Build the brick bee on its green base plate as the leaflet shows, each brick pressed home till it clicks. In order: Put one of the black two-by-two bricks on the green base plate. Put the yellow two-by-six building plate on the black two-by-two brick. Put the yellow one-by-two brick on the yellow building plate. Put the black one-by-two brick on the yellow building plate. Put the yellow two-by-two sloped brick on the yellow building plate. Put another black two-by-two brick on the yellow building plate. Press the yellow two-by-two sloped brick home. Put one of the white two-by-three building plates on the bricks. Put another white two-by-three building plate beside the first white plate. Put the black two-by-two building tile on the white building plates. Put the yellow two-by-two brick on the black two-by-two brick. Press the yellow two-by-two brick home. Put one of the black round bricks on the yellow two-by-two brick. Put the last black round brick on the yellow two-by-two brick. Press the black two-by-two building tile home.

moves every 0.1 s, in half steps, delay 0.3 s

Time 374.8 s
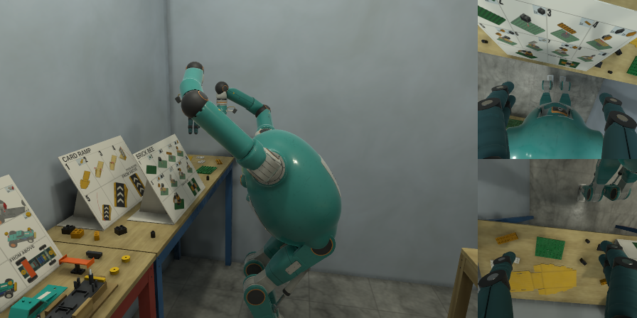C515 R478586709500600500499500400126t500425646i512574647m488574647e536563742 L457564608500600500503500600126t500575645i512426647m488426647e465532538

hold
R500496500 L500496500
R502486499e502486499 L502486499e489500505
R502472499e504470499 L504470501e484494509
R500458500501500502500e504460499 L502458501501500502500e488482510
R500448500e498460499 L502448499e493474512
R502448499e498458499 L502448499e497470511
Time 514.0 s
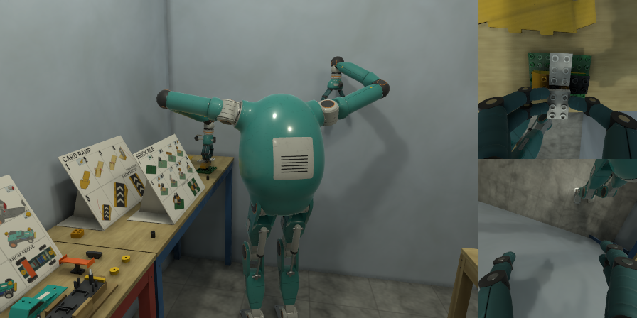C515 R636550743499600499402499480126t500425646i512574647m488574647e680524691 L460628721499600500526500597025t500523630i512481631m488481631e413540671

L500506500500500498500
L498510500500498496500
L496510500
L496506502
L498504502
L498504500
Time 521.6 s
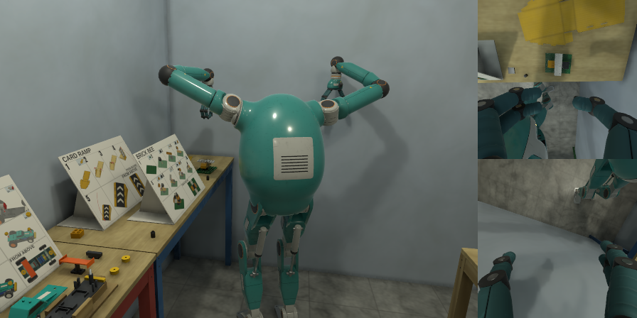C515 R636550744499600499402499479126t500425646i512574647m488574647e680524692 L459569720500600499525500597041t500530630i512471630m488471631e419511656

B489514562
B488516569
B487517575
B486517577
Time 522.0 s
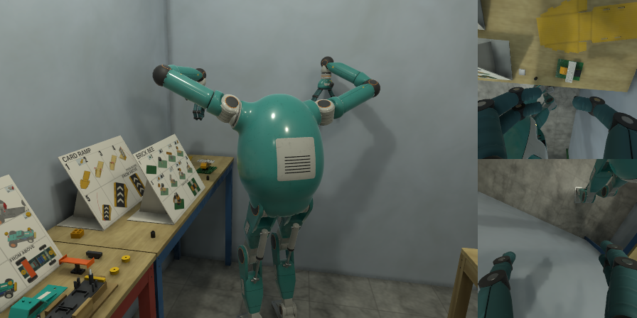C515 R621550749499600499405499467126t500425646i512574647m488574647e671524703 L448569705500600500513500599041t500530630i512471630m488471631e416511637

B486517577
B486516575
B487515572
B489514565
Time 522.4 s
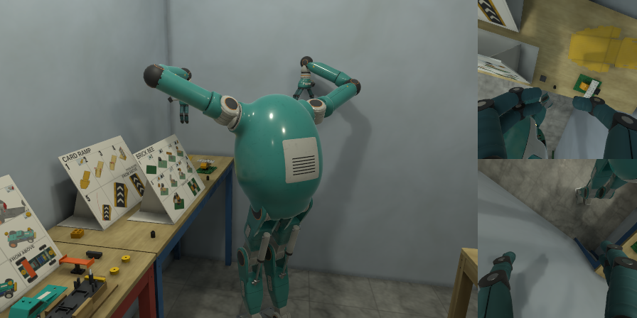C515 R592550755500600499415499448126t500425646i512574647m488574647e651524721 L433569675501600500491500600041t500530630i512471630m488471631e417511601

B491513557
B492511546
B494508535
B496505523
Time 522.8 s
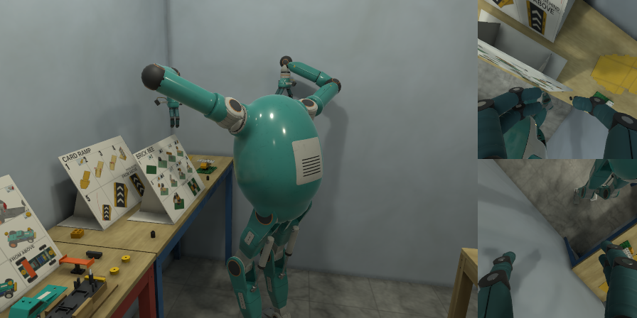C515 R564550755500600499428499431126t500425646i512574647m488574647e629524734 L426569642501600500470500595041t500530630i512471630m488471631e426511567

hold
hold
hold
hold
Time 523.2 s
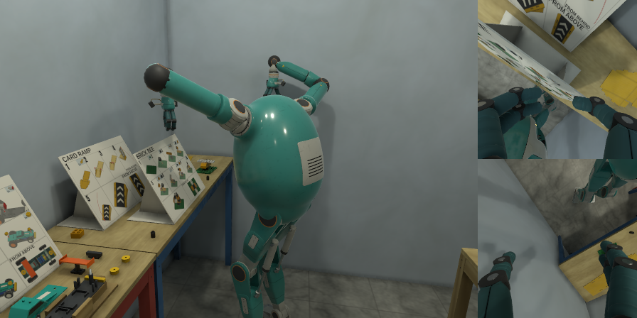C515 R549550752500600499436499423126t500425646i512574647m488574647e616524739 L425569625501600500460500592041t500530630i512471630m488471631e433511550

hold
L509498511500522500500
L520498527500546500500e490494522
L530498538500560500500
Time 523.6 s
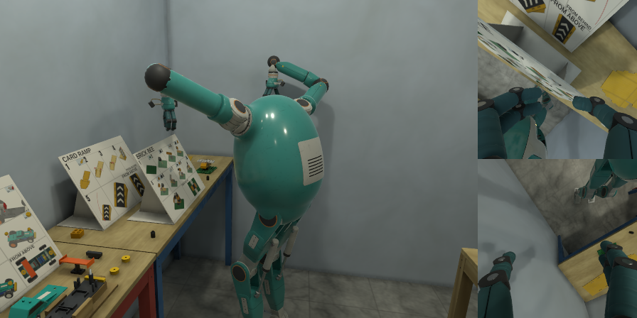C515 R549550752500600499436499423126t500425646i512574647m488574647e616524739 L425569625501600500460500592041t500530630i512471630m488471631e433511550

L530496541500566500500
L532494542500570500500
L533496540500572500500
L532500542502572501500e496480541
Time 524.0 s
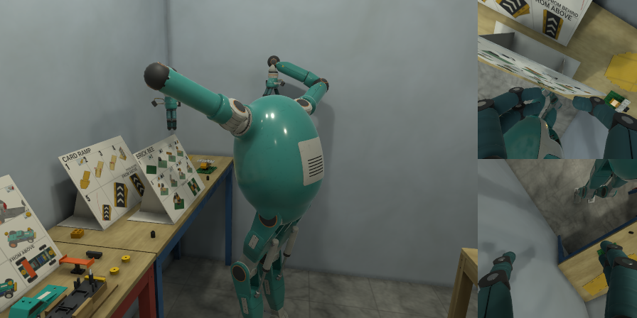C515 R549550752500600499436499423126t500425646i512574647m488574647e616525739 L429569629501600500486500599041t500530630i512471630m488471631e431509554

L532502542502570501500
L533502543500570500500
L532506542501572498500
L532512542501570498500
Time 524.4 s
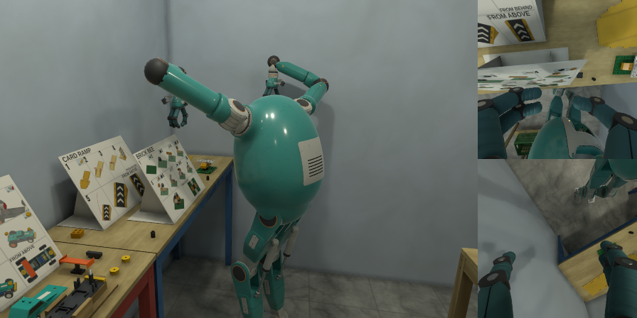C515 R549550752500600499436499423126t500425646i512574647m488574647e616525739 L435568638500600499538501592041t500530630i512471630m488471631e429505564

L533516540500570500500e493494549
L533522540500570500500e493496551
L530530541500570500500e493502556
L528544540500568500500e488510555
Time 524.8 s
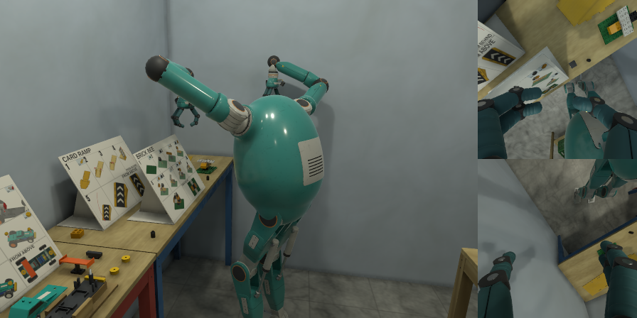C515 R549550752500600499436499423126t500425646i512574647m488574647e616525739 L442570647500600500580500561041t500530630i512471630m488471631e427504574

L528558540501564498500e486518558
L526574533503556500500
L520588527502546501500
L513594516500530500500
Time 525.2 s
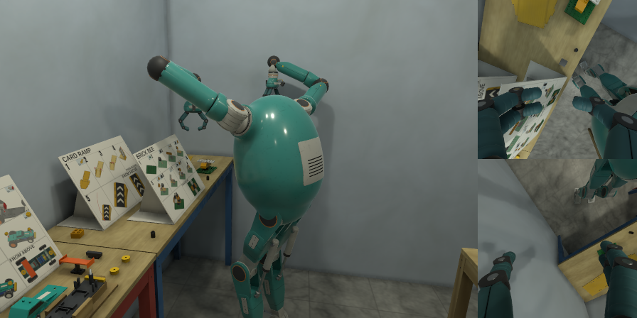C515 R549550752500600499436499423126t500425646i512574647m488574647e616525739 L449577656500600499599500513041t500530630i512471630m488471631e426504586

L506596509500516500500e484540540
L502598504e486538534
L502596501
L501598498
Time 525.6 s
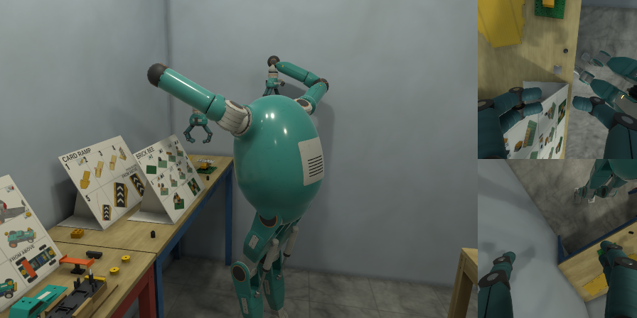C515 R549550752500600499436499423126t500425646i512574647m488574647e616525739 L454594662500600499598500479041t500530630i512471630m488471631e422511599

L498596499
L498592499e491552530
L500586500e494548530
L500566500
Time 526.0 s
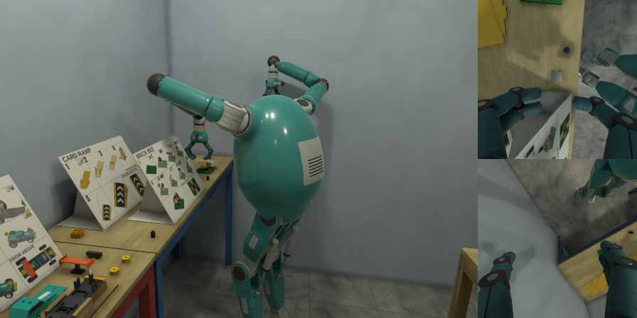C515 R549550752500600499436499423126t500425646i512574647m488574647e616524739 L454615662500600499597500476041t500530630i512471630m488471631e419521606

L500544500
L497520500
hold
L500500500
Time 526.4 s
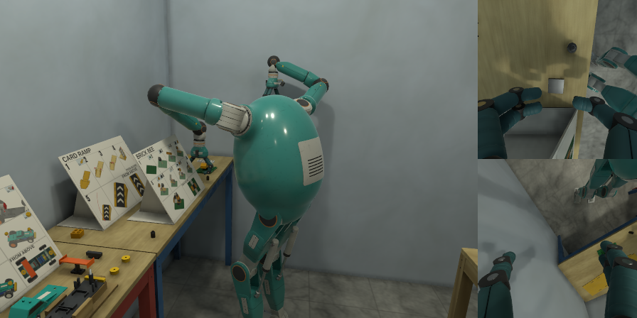C515 R549550752500600499436499423126t500425646i512574647m488574647e616525739 L454633662500600499597500477041t500530630i512471630m488471631e417532613

hold
hold
L500498500500502500500
hold
L500506500
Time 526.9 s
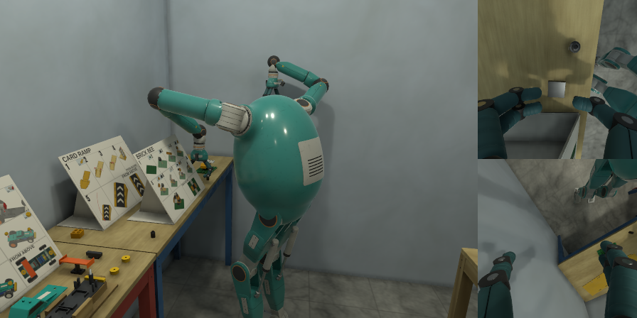C515 R549550752500600499436499423126t500425646i512574647m488574647e616524739 L454636662500600500597500477041t500530630i512471630m488471631e417534613

L500518500
L498530499
L498534499
L498532499
